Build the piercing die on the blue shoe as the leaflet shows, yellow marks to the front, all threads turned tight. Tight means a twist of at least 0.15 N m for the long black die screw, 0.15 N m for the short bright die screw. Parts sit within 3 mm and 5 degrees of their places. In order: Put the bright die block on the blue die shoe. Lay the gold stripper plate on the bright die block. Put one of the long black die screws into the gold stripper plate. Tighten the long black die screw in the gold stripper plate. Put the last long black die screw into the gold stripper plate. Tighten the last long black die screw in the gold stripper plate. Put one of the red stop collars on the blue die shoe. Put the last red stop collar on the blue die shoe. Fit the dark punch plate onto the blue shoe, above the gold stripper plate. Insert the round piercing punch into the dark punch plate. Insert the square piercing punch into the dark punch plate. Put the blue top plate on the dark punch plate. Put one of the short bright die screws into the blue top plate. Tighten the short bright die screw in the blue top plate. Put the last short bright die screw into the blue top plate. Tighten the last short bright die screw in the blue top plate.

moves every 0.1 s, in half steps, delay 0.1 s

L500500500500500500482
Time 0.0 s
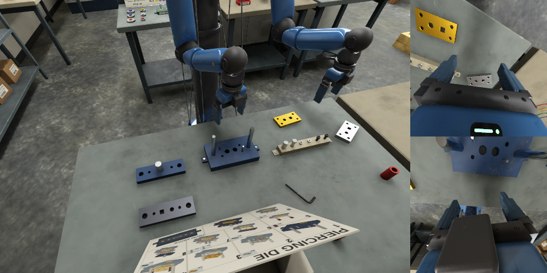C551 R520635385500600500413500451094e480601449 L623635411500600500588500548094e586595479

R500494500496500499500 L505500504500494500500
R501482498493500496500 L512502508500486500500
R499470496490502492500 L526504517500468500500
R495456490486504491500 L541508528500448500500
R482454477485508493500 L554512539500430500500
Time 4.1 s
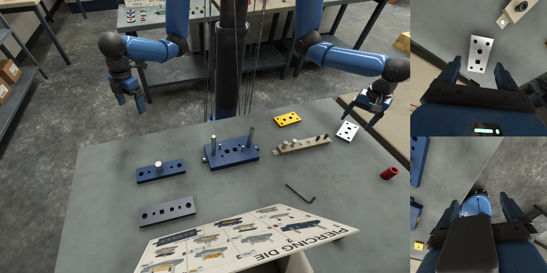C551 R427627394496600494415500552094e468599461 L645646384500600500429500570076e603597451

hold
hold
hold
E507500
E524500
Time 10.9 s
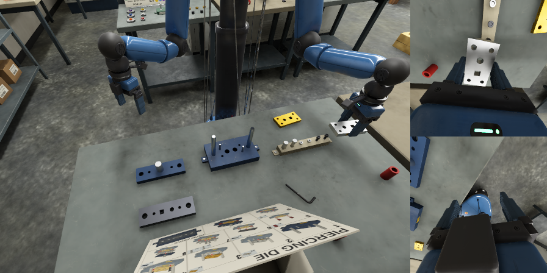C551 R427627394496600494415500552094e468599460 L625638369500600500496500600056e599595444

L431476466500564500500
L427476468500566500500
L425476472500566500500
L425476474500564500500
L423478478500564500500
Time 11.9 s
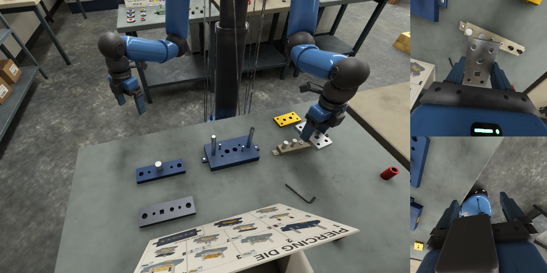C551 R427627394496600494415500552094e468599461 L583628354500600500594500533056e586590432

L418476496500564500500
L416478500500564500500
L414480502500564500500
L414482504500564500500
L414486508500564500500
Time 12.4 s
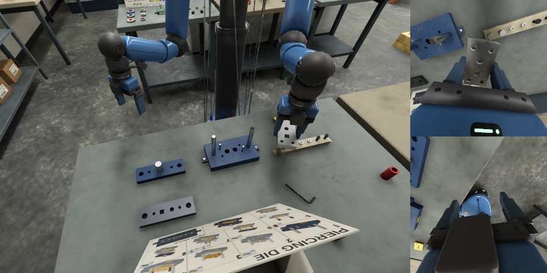C551 R427627394496600494415500552094e468599461 L560623353501600500596499471056e576587428

L416490512498564500500
L416494516500564500500
L416494520500564500500
L416492520500562500500
L424494520500556500500
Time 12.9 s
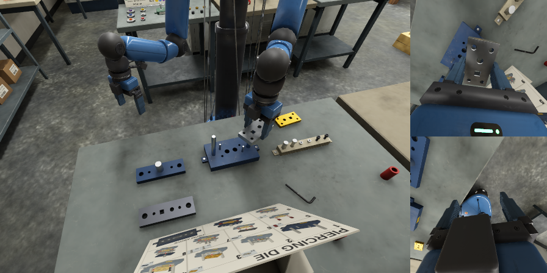C551 R427627394496600494415500552094e468599461 L536622356501600500560499420056e566584428

L438496520500548500500
L458496515500534502500
L476494509500518502500
L490494504500508500500
hold
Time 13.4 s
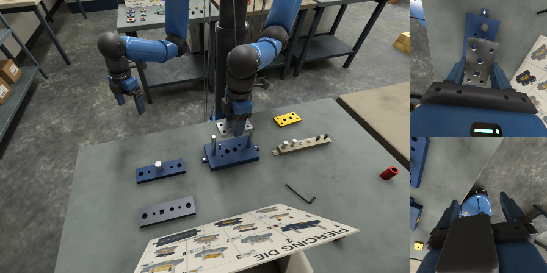C551 R427627394496600494415500552094e468599460 L521622360500600500524500403056e559582428

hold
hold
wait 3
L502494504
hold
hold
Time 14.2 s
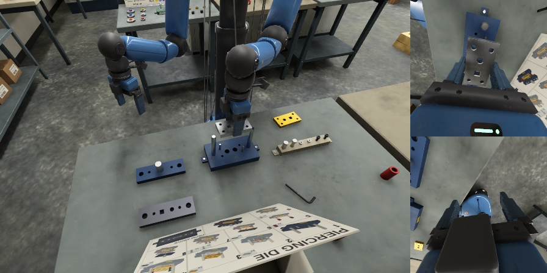C551 R427627394496600494415500552094e468599461 L521622360500600500524500403056e560583428

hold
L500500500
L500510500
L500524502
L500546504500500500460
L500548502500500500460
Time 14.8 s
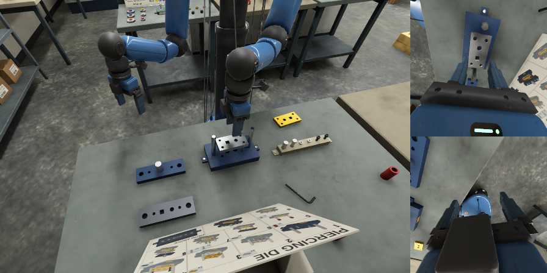C551 R427627394496600494415500552094e468599461 L521626360500600500524500403046e560583429

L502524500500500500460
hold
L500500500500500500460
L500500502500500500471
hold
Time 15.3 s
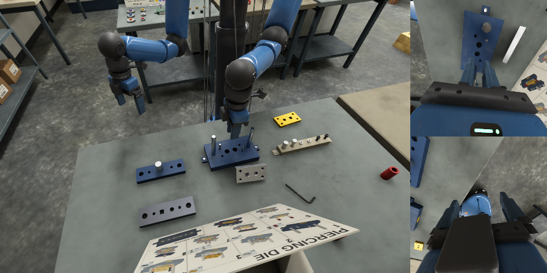C551 R427627394496600494415500552094e468599461 L521631360500600500524500403008e560584430

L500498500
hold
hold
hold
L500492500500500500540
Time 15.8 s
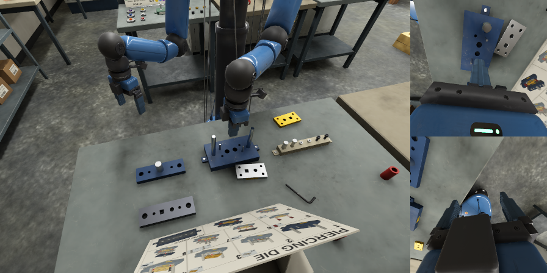C551 R427627394496600494415500552094e468599461 L521631360500600500524500403000e560584429

L502482500500500502540
L508474494498502508540
L518472484498504518540
L529474469499508532540
L539478457497512544540
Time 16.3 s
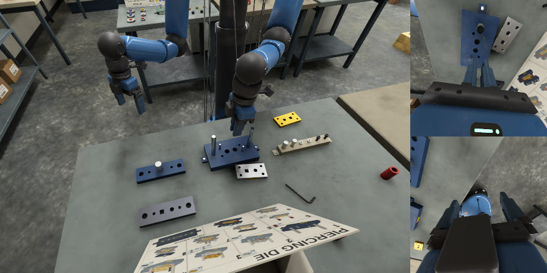C551 R427627394496600494415500552094e468599460 L525624357486599499520502402029e565585428

L549488449493514554533
L555498445492514560500
L551516451491512556500
L543530457491508546500
L531540471493506534500
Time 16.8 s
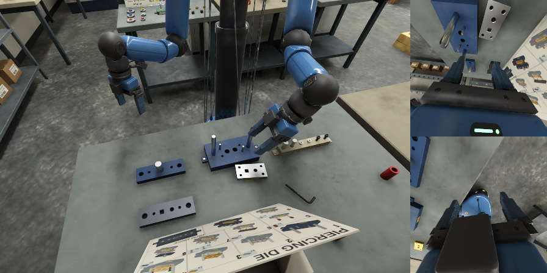C551 R427627394496600494415500552094e468599461 L538627343439579497507502400062e582585424

L522542481495504522500
L514532490496502512500
L508520494498500506500
L504510498
L502502500500500500500
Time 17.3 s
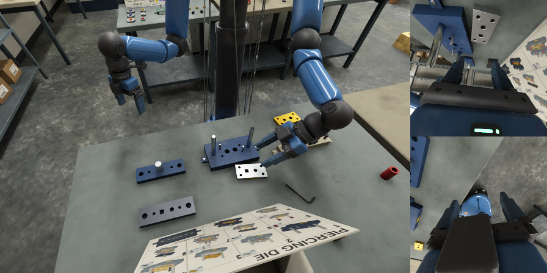C551 R427627394496600494415500552094e468599461 L542634340430571496505500400062e586583422

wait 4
L500500500
hold
L500500498
hold
hold
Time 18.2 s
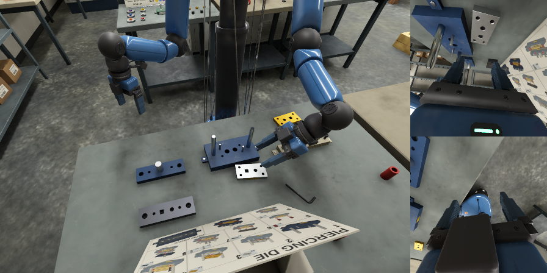C551 R427627394496600494415500552094e468599461 L542634339430571496505500400062e586583421

R500500500 L500500502
R500510500e500510500 L500510502e500510500
R500526500e500526500 L500526500e500526500
R500540502e500538502 L500540500e500538498
R500546500e502542502 L500546500e500540498
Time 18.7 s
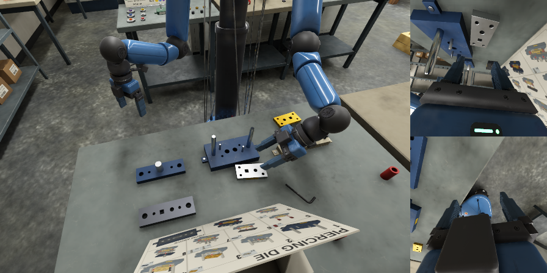C551 R427632394496600494415500552094e468602461 L542639340430571496505500400062e586585421

R500548500e502542502 L500548500e500540498
R500542500e500540500 L500542500e500540500
R500528500e498538496 L500528500e500540502
R500512500e498524496 Le500528502
hold
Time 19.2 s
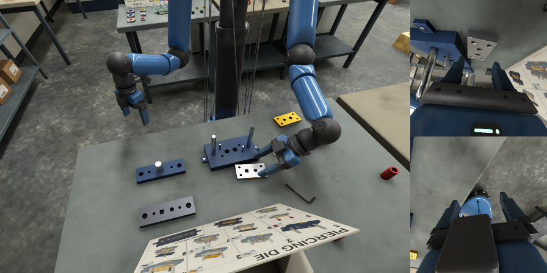C551 R427642394496600494415500552094e468613461 L542649339430571496505500400062e586597421

hold
L500502502
hold
hold
L500502500
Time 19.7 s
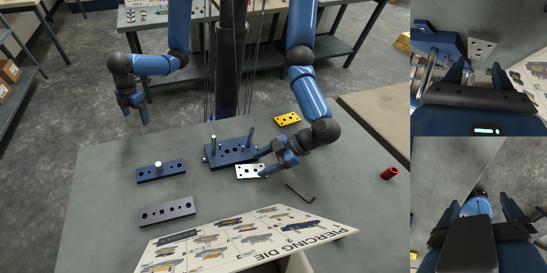C551 R427642394496600494415500552094e468614461 L542649340430571496505500400062e586598421

L500506502500502500500
L500512504
L500518504500502500500
L500526504
L500528500
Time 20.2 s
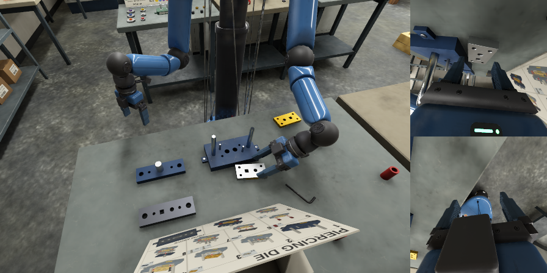C551 R427642394496600494415500552094e468614461 L542654340430571497504500400062e585597421

L500528500
L500524500
L500516502
L500508500
hold
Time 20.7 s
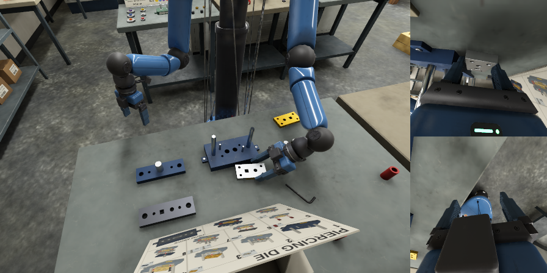C551 R427642394496600494415500552094e468614461 L541659340430571497504500400062e585596419

hold
hold
L500500500500500500460
L500500500500500500460
L500498500500500500460
L500498502500500500460
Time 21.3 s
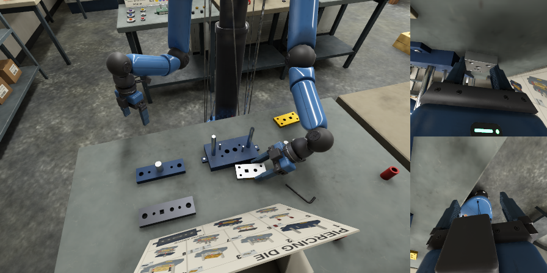C551 R427642394496600494415500552094e468614461 L541659340430571497504500400056e585596419

L500498502500500500490
L500498502500502500490
R500498502 L500498500500502500490
hold
hold
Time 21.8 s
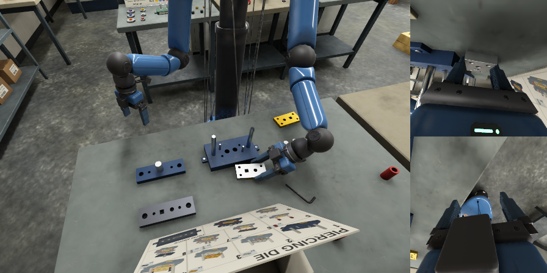C551 R427642394496600494415500552094e468614461 L542659340430571498503500400056e585596419

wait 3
L500496500500498498500
L500494500500498494500
L502490500500500486500
L502484500501500478500
L502480502501500472500
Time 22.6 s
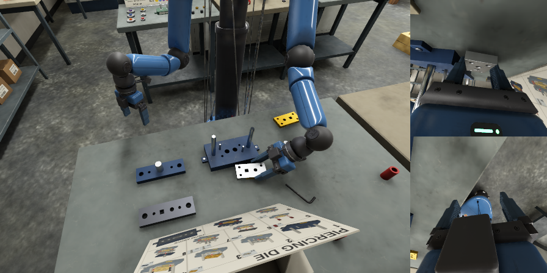C551 R427642394496600494415500552094e468614461 L542658340436576498503500400056e584597420

L502478502501500470500
L504478502501500468500
L506474502499500468500
L506474502499500470500
L506476502501500470500
